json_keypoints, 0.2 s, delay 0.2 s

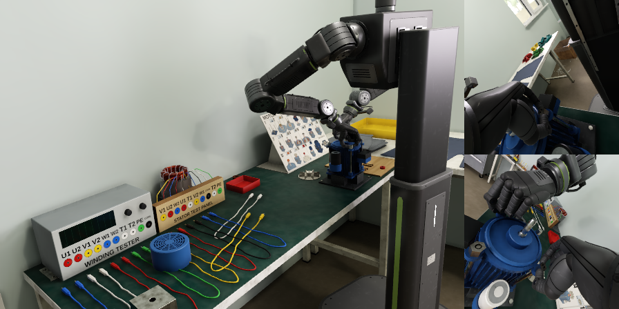R 313 -82 167, 1 10 -100, 18 98 10, 3, tips 14 28 90, 15 49 92, 6 37 54, -8 34 49, -18 33 44. L 198 -16 168, -5 -9 -99, 46 88 -10, 2, tips 15 -28 90, 15 -49 92, 6 -36 54, -8 -34 49, -18 -33 44. Base. Camera -779 1151 627, 81 -50 -29, -55 -83 -8
{"right": {"points": [311.9, -93.9, 286.3, 310.7, -93.1, 165.8, 314.7, -70.9, 168.1], "thumb": [13.9, 27.7, 89.9], "index": [15.1, 49.1, 92.1], "middle": [5.6, 36.9, 54.1], "ring": [-8.1, 33.6, 48.9], "little": [-17.7, 33.1, 44.0]}, "left": {"points": [203.6, -4.6, 287.1, 203.3, -5.8, 166.6, 193.0, -25.5, 168.8], "thumb": [14.7, -27.7, 89.9], "index": [15.3, -48.9, 92.1], "middle": [5.8, -36.4, 54.5], "ring": [-7.8, -33.6, 49.4], "little": [-17.6, -33.5, 44.2]}, "base": [0.0, 0.0, 0.000]}

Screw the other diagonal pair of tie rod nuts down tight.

{"right": {"points": [303.1, -94.2, 286.7, 305.1, -92.5, 166.4, 321.1, -80.6, 168.5], "thumb": [16.1, 37.8, 85.5], "index": [17.6, 37.4, 85.4], "middle": [5.6, 37.9, 52.2], "ring": [-8.1, 34.6, 48.0], "little": [-17.8, 34.2, 43.1]}, "left": {"points": [206.9, -9.9, 287.7, 205.0, -10.9, 167.3, 188.0, -21.2, 169.3], "thumb": [15.9, -38.4, 84.7], "index": [17.8, -37.1, 85.4], "middle": [5.8, -36.9, 53.4], "ring": [-8.3, -34.1, 48.4], "little": [-17.6, -34.0, 43.5]}}
